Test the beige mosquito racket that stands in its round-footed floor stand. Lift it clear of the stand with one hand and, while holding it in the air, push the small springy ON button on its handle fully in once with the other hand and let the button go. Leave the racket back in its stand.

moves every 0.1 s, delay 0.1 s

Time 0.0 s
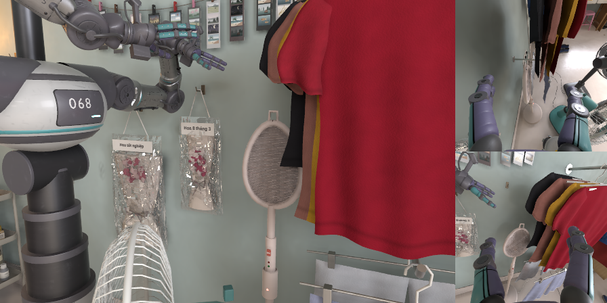C509 R476473407576507565563467430083t500450596i508549597m492549597e410451339 L492477465583550474464512408083t500550596i508451597m492451597e451497513

hold
Rt500505502i500498501m500498501
Rt500521507i500487505m500487505
Rt500543505i500472507m500472507
Rt500559495i500465505m500465505
Rt500557483i500468501m500468501
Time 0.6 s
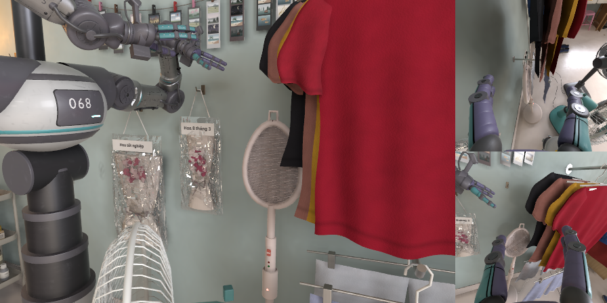C509 R476473407576507565563467430057t500470603i508538601m492538601e410451339 L492477465583550474464512408083t500550596i508451597m492451597e451497513

hold
Rt500515491i500494500m500494500
Rt500505497
Rt500503498i500489494m500489494
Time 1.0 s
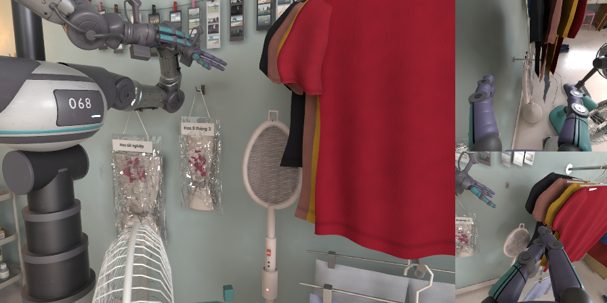C509 R476473407576507565563467430000t500514594i508515604m492515604e410451339 L492477465583550474464512408083t500550596i508451597m492451597e451497513

Rt500495501i500485482m500485482
Rt500491500i500492471m500492471
Rt500489501i500498473m500498473
Rt500490502i500504482m500504482
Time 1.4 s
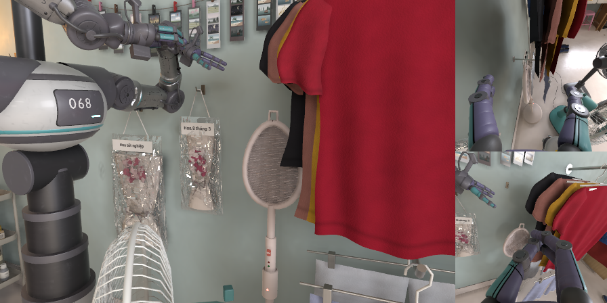C509 R476473407575507565563467430000t500512594i508503590m492503590e410451339 L492477465583550474464512408083t500550596i508451597m492451597e451497513

Rt500487506i500501490m500501490
Rt500486508i500500493m500500493
Rt500486508
R499503502500500501500t500483511i500500494m500500494 L499503494503502501500t500496500i500504500m500504500
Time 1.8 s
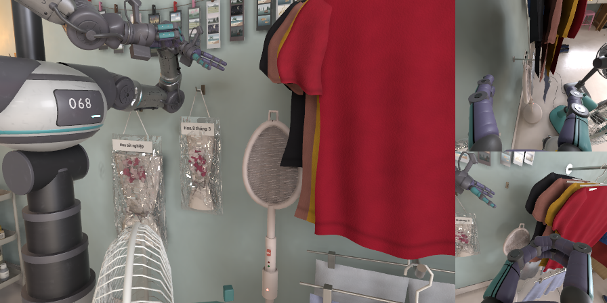C509 R476473407576507565563467430000t500518585i508509580m492509580e410451339 L492477465583550474464512408083t500550596i508451597m492451597e451497513

R498507504499499502500 L499508485507506503500t500493500i500507500m500507500
R497511506499499503500 L500512478510509504500t500490500i500510500m500510500
R496513507499499504500t500485511 L500515475512511505500t500489500i500510500m500510500
R496515509499499505500 L500517475513512506500t500491500i500511500m500511500
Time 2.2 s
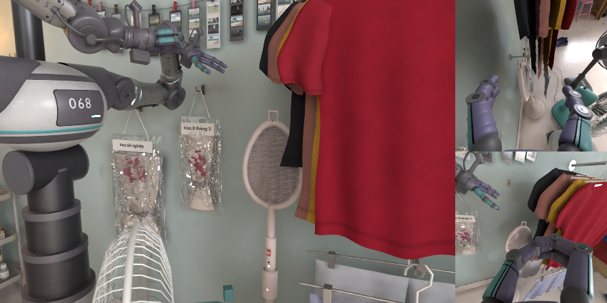C509 R476475408575509566565467431000t500518583i508509579m492509579e411450340 L492479461580554473458517411077t500545596i508456597m492456597e453493513

R496516509499499505500 L500518476513512506500t500493500i500511500m500511500
R496517510499498505500t500492504i500499497m500499497 L502518478513511505500t500495500i500504500m500504500
R496517510499498506500i500499497m500499497 L502519480513512505500t500495500i500504500m500504500
R496518510499499506500t500496502 L503520482513512505500t500501501i500504500m500504500e512488490
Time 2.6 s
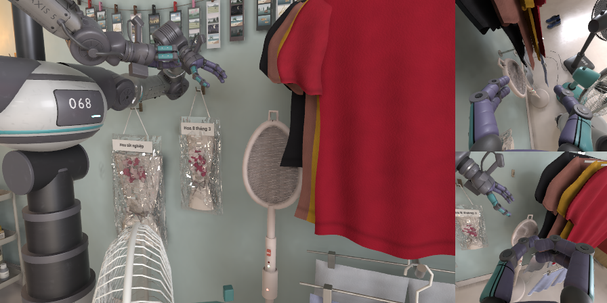C509 R474482412572516567568471433000t500503594i508509574m492509574e414450343 L492488449569567472440530426053t500533596i508469597m492469597e456485510

R497518509499499505500t500498502 L504520484513512505500t500487499i500515498m500515498
R497517509499498505500 L505521485513511506500t500501500i500501500m500501500
R497517509498498506500 L505521487513511505500t500499499
R497518509498499506500 L506522489513512505500t500501499i500496500m500496500
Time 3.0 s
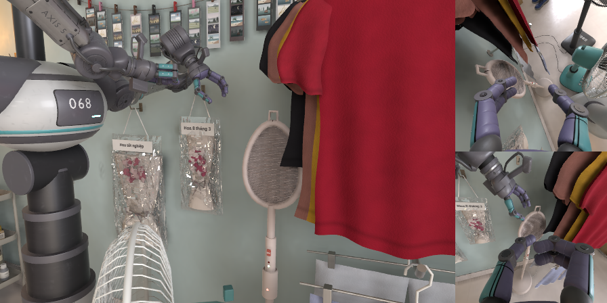C509 R473490416569523568572476435000t500500596i508508572m492508572e419451346 L494497442558577475426537444037t500526597i508478596m492478596e461479506

R497518510499499505500 L506523491513512506500t500500499i500497500m500497500
R498518509499498505500 L507524492513511506500
R498518509499498506500 L508525494513511505500
R498518509499499506500 L509525496513512505500
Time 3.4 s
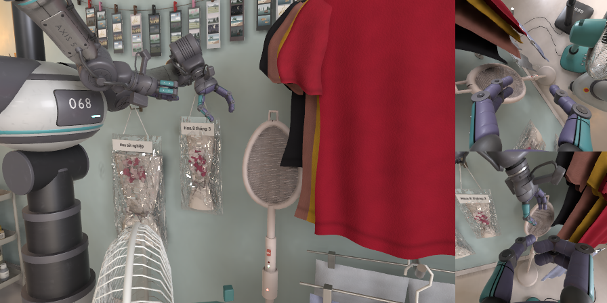C509 R471498420566530569575481437000t500500596i508508572m492508572e424453350 L496508438547586482415539466045t500529596i508473597m492473597e466476500

R498518509499499506500 L509526498513512505500
R499518509498498505500 L510526499513511505500
R499518509498498505500 L511527500513511505500
R499518509499499506500 L511528503513512506500
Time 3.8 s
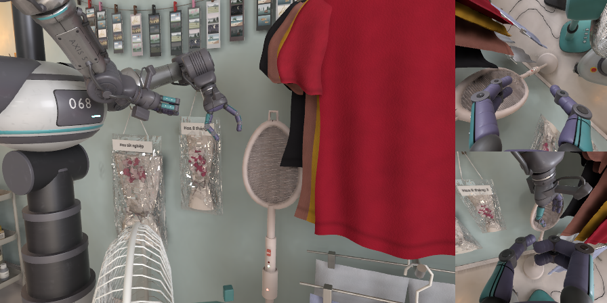C509 R471506424561537570578486439000t500500596i508508572m492508572e429455354 L500519437538592492408537489046t500529596i508472597m492472597e471475494

R499518508499499506500 L511529505513512506500
R500518508499498506500 L513529507513511505500
R500518508499498505500 L514530508513511505500
R500517508499499505500 L514531510513512505500
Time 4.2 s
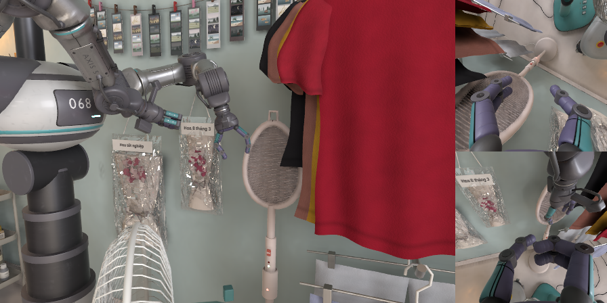C509 R470513427557543570580491441000t500500596i508508572m492508572e434459358 L504530438531595503405530510046t500529596i508472597m492472597e476477488

R500516507498499505500 L514531511514512505500
R500514506499499504500 L515531513513511505500
R500513505499499504500 L515532514513511505500
R500510505499499503500 L514528514511510505500
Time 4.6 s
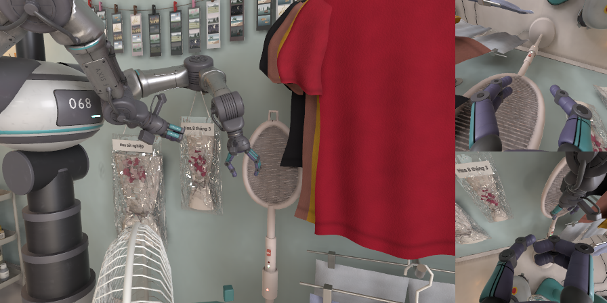C509 R471522431552548571582497442000t500500596i508508572m492508572e438463361 L512545444524595519407517533046t500529596i508472597m492472597e480480481

R501508504499499503500 L511522512509508504500
R500506502 L507514508505505502500
R500503501 L504507504
L501502501501500500500
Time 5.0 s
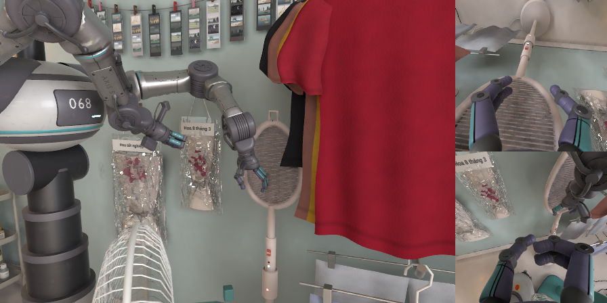C509 R471526433549551571583500444000t500500596i508508572m492508572e439466363 L516555449522593529411506546046t500529596i508472597m492472597e483485477

hold
R500500500
hold
hold
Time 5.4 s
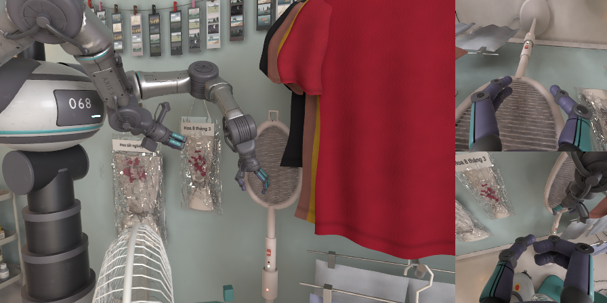C509 R471526433549551571583500443000t500500596i508508572m492508572e440466363 L517556449521593530411506546046t500529596i508472597m492472597e483485476

R500502500 L500501500
R500507500e500507501 L500507500e500509502
R499514500e499514501 L500515500e500517502
R499520500e499520500 L500521500e500521501
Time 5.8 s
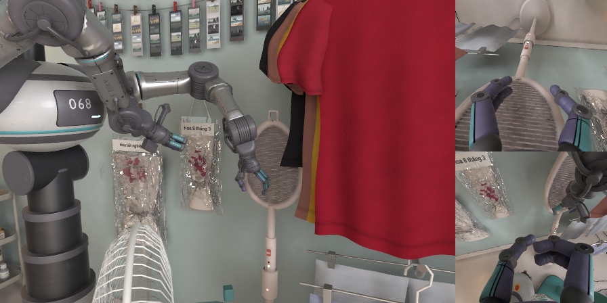C509 R471527433549551571582500443000t500500596i508508572m492508572e440467363 L517556449522593530411506546046t500529596i508472597m492472597e483487476

R500525500e501525500 L500525500e500523499
R500527500e502526500 L499526500e500524499
R500525500e501524500 L500524500e500523500
R500521500e500521500 L500521500e500522501
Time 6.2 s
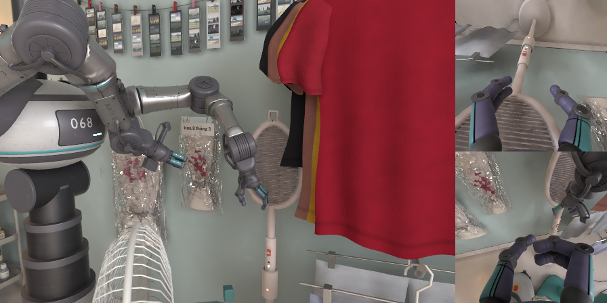C509 R471538433549551571582500443000t500500596i508508572m492508572e440478363 L517568449521593530411506546046t500529596i508472597m492472597e483497476

R500519500e500520499 L500519500e500520501
R499518500e500519499 L500518500e500519500
R499519500e500519500 L500519500e500519500
R500520500e500519500 L499520500e500519500
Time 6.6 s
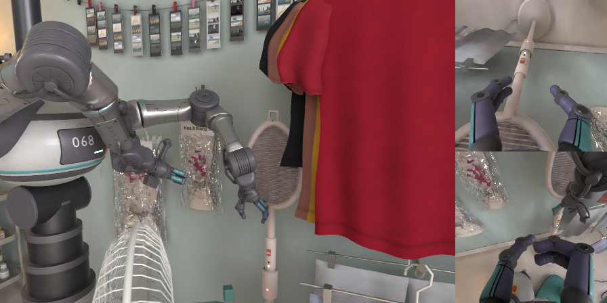C509 R471547433549551571582500443000t500500596i508508572m492508572e440487363 L517577449522593530411506546046t500529596i508472597m492472597e483506476

R500519500e500519500 L499519500e500519500
R500516500e499517500 L500516500e500518501
R500510500e497512500 L500511500e499515502
Re497505500
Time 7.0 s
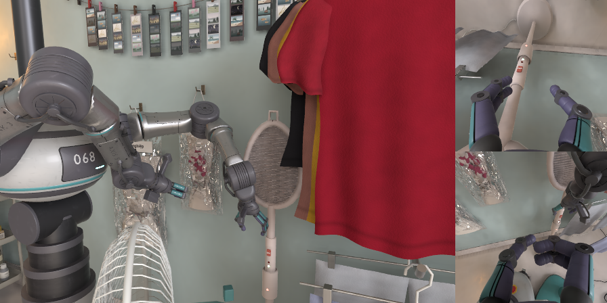C509 R471554433549551571583500443000t500500596i508508572m492508572e440495363 L517584449522593530411506546046t500529596i508472597m492472597e483514476

R499500500
hold
R500501500
L500500500
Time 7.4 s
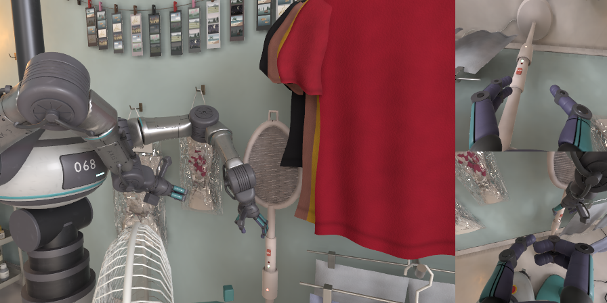C509 R471556433549551571583500444000t500500596i508508572m492508572e439496363 L517586449522593530411506546046t500529596i508472597m492472597e483516477

Le500496498
Le501489491
L499500499500501500500e501481483
Le500477478
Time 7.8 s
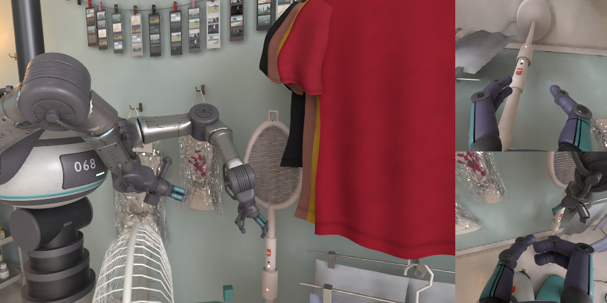C509 R471556433549551571583500443000t500500596i508508572m492508572e439496363 L517586449522593530411506546046t500529596i508472597m492472597e483514475

L500500500e499478475
Le498480473
Le497483472
L500499500e496486471
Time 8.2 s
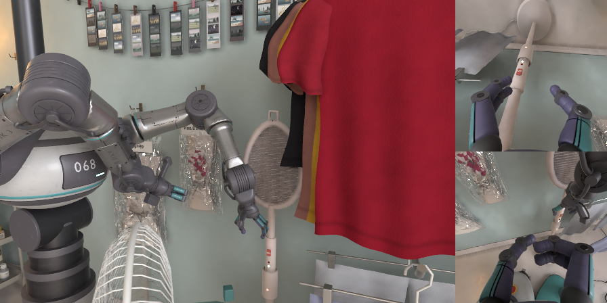C509 R471556433549551571583500443000t500500596i508508572m492508572e439496363 L517586449522593529412506547046t500529596i508472597m492472597e483505464

Le495489471
Le495492473
hold
hold
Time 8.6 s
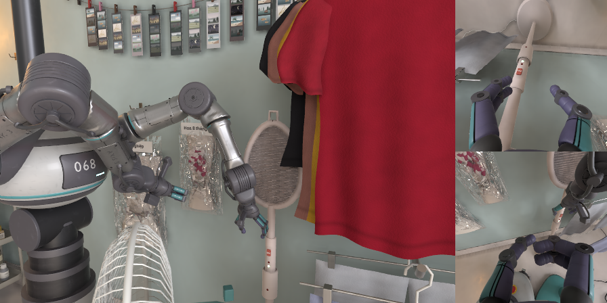C509 R471556433549551571583500443000t500500596i508508572m492508572e439496363 L517586449522593530412506546046t500529596i508472597m492472597e481500452

L500500501
hold
hold
L511504506t500497500i500503500m500503500
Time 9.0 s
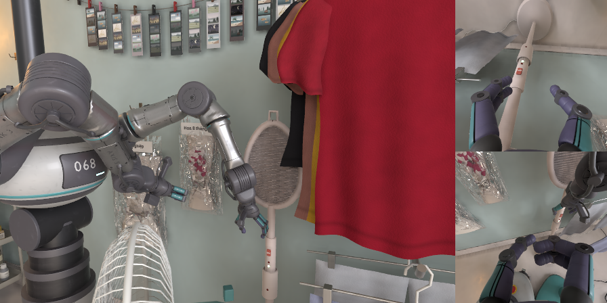C509 R471556433549551571583500443000t500500596i508508572m492508572e440496363 L517586449522593529412506546046t500529596i508472597m492472597e481499452

L523509513t500495500i500505500m500505500
L525509518t500495500e507519513
L521507518t500495500i500505500m500505500
L516504516500501499500t500491499i500507499m500507499
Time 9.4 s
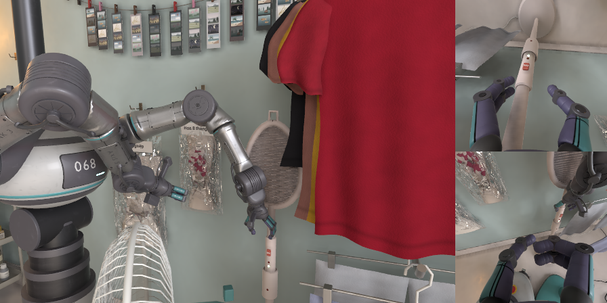C509 R471556433549551571583500443000t500500596i508508572m492508572e439496363 L523588453522593529412506546040t500526596i508475597m492475597e483505456

L511502513t500499500i500501500m500501500
L505500507t500501500i500501500m500501500
Li500499500m500499500
hold
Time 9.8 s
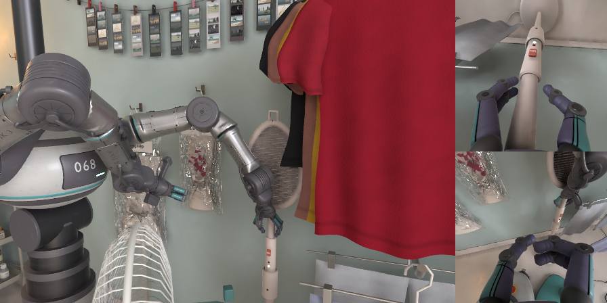C509 R471556433549551571583500443000t500500596i508508572m492508572e439496363 L529590459522593529412506547030t500520595i508480597m492480597e484509460

Lt500499500i500502500m500502500
Lt500496500i500505500m500505500
hold
Lt500496500i500505500m500505500
Lt500496500i500505500m500505500
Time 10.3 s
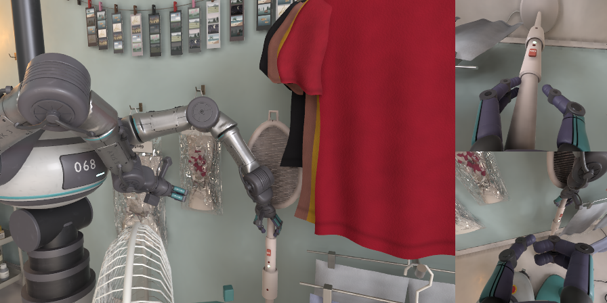C509 R471556433549551571583500443000t500500596i508508572m492508572e439496363 L529590459523593529412507547024t500519596i508483597m492483597e484509460

Lt500496500i500505500m500505500
Lt500496500i500499500m500499500
Lt500496501i500499500m500499500
L500500500t500494498i500507498m500507498
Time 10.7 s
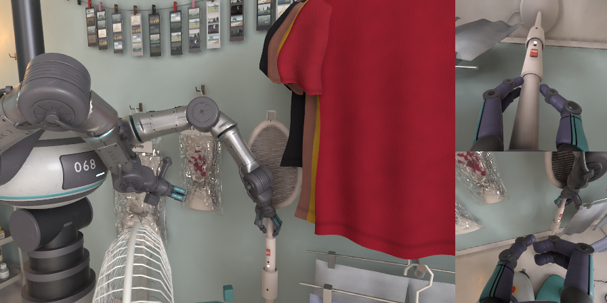C509 R471556433549551571583500443000t500500596i508508572m492508572e439496363 L529590459523593529412507547019t500515596i508486597m492486597e484509460

Lt500482490i500518493m500518493
Lt500473480i500526486m500527486
Lt500471478i500527485m500526485
Lm500526485
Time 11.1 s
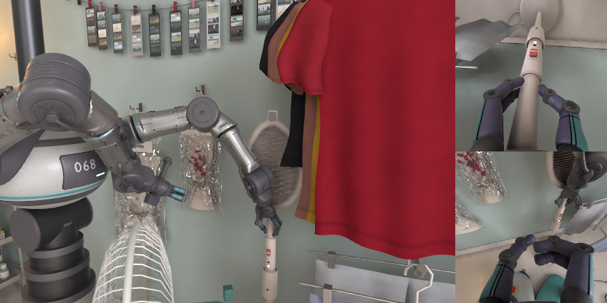C509 R471556433549551571583500443000t500500596i508508572m492508572e439496363 L529590459523593529412507547014t500512595i508487596m492487596e484509460

Li500527485
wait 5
L499498499
hold
hold
L500499500
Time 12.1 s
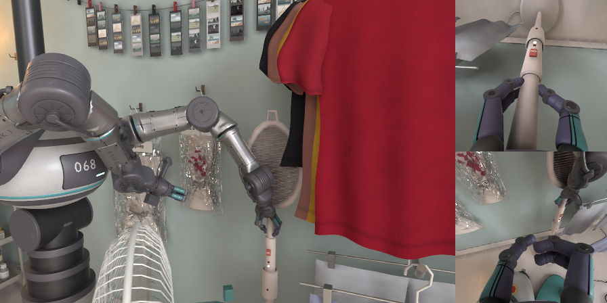C509 R471556433549551571583500443000t500500596i508508572m492508572e439496363 L529590459523593529412507547014t500512595i508487596m492487596e484509460

L500498500
L499492500
L499485500
L500476500
L500468500
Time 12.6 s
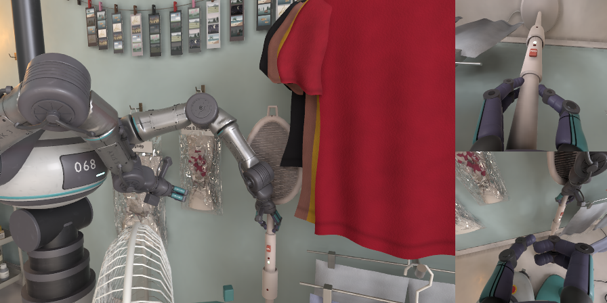C509 R471556433549551571583500443000t500500596i508508572m492508572e439496363 L529586459523593529412507547014t500512595i508487596m492487596e484506460

L499463500
L498462500e489475506
R502501503501499500500 L490471503499500497500
R505503506502499499500 L480482506498500495500
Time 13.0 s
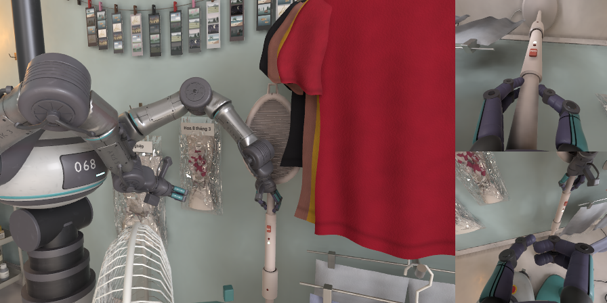C509 R471556433549551571583500443000t500500596i508508572m492508572e439496363 L529573459523593529412507547014t500512595i508487596m492487596e480497464

R507505508502499499500 L471488508497503494500t500473480m500527484
R509506510503499498500 L465490510498507494500
R511507512504499497500 L464490508499512496500e476471496
R512508513504499497500 L466489505501516499500
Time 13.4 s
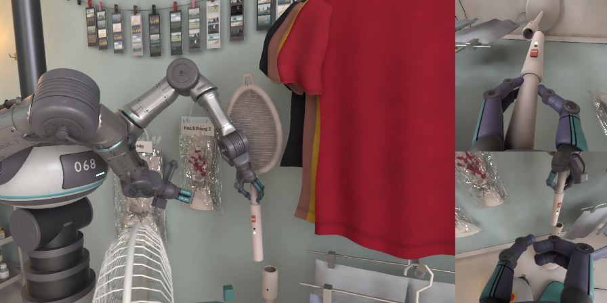C509 R475558437548547574583500445000t500500596i508508572m492508572e442501364 L516566463533591524417517553013t500511594i508486597m492487597e471484466

R514510515504498497500 L470488501502518500500
R515510517505498497500 L474486497502518501500t500474482i500528484
R515510516505498497500 L478484494502518501500
R513509514505498498500 L481483492502518501500
